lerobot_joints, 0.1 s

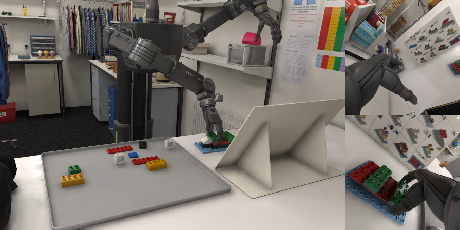R joints 86 10 -117 90 48 -74 114, 536 1 50, -1 0 -100, 96 -29 0, 71, tips 12 -2 104, 20 81 105, 5 81 105, -9 34 55, -18 33 49. L joints -17 124 36 108 103 -64 40, 499 300 424, 0 0 -100, -100 0 0, 81, tips 13 10 103, 18 -89 104, 3 -89 105, -11 -90 102, -24 -88 86. Torso joints 890. Base. Camera 1326 -808 471, -76 58 -29, 59 81 5
{"right_j1.pos": 86.1, "right_j2.pos": 9.7, "right_j3.pos": -116.5, "right_j4.pos": 90.2, "right_j5.pos": 47.6, "right_j6.pos": -74.0, "right_j7.pos": 113.8, "right_grip.pos": 88, "right_thumb_x.pos": 12.4, "right_thumb_y.pos": -2.5, "right_thumb_z.pos": 104.3, "right_index_x.pos": 20.2, "right_index_y.pos": 80.8, "right_index_z.pos": 105.2, "right_middle_x.pos": 5.0, "right_middle_y.pos": 81.5, "right_middle_z.pos": 105.0, "right_ring_x.pos": -8.7, "right_ring_y.pos": 34.0, "right_ring_z.pos": 54.8, "right_little_x.pos": -17.9, "right_little_y.pos": 33.3, "right_little_z.pos": 49.5, "left_j1.pos": -17.0, "left_j2.pos": 123.7, "left_j3.pos": 36.5, "left_j4.pos": 107.8, "left_j5.pos": 102.7, "left_j6.pos": -63.7, "left_j7.pos": 39.6, "left_grip.pos": 100, "left_thumb_x.pos": 12.6, "left_thumb_y.pos": 10.3, "left_thumb_z.pos": 103.3, "left_index_x.pos": 17.8, "left_index_y.pos": -89.0, "left_index_z.pos": 104.3, "left_middle_x.pos": 3.3, "left_middle_y.pos": -89.5, "left_middle_z.pos": 105.3, "left_ring_x.pos": -10.6, "left_ring_y.pos": -90.1, "left_ring_z.pos": 102.1, "left_little_x.pos": -23.7, "left_little_y.pos": -87.9, "left_little_z.pos": 85.8, "t1.pos": 889.5, "forward.pos": 0.0, "left.pos": 0.0, "turn_left.pos": 0.0}

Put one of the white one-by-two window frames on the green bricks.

{"right_j1.pos": 87.8, "right_j2.pos": 10.4, "right_j3.pos": -115.3, "right_j4.pos": 92.0, "right_j5.pos": 49.0, "right_j6.pos": -75.3, "right_j7.pos": 113.1, "right_grip.pos": 88, "right_thumb_x.pos": 12.3, "right_thumb_y.pos": -3.0, "right_thumb_z.pos": 104.4, "right_index_x.pos": 20.3, "right_index_y.pos": 81.6, "right_index_z.pos": 105.0, "right_middle_x.pos": 5.1, "right_middle_y.pos": 81.7, "right_middle_z.pos": 105.0, "right_ring_x.pos": -8.7, "right_ring_y.pos": 34.0, "right_ring_z.pos": 55.0, "right_little_x.pos": -17.5, "right_little_y.pos": 33.3, "right_little_z.pos": 49.5, "left_j1.pos": -17.0, "left_j2.pos": 123.7, "left_j3.pos": 36.5, "left_j4.pos": 107.9, "left_j5.pos": 102.7, "left_j6.pos": -63.7, "left_j7.pos": 39.6, "left_grip.pos": 100, "left_thumb_x.pos": 12.6, "left_thumb_y.pos": 10.3, "left_thumb_z.pos": 103.3, "left_index_x.pos": 17.8, "left_index_y.pos": -89.0, "left_index_z.pos": 104.3, "left_middle_x.pos": 3.3, "left_middle_y.pos": -89.5, "left_middle_z.pos": 105.3, "left_ring_x.pos": -10.6, "left_ring_y.pos": -90.1, "left_ring_z.pos": 102.1, "left_little_x.pos": -23.7, "left_little_y.pos": -87.9, "left_little_z.pos": 85.8, "t1.pos": 889.6, "forward.pos": 0.0, "left.pos": 0.0, "turn_left.pos": 0.0}
